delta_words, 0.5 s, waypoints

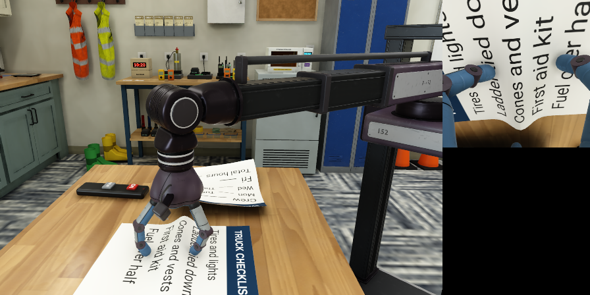R -75 346 510, -1 100 3, -80 -3 60, 122, tips 0 -36 143, 51 30 145, -96 56 128. Camera 1260, 0 31 95, 100 -1 0

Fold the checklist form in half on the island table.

R right 0 tipright 1 close 6t500501501i492496501m500499500
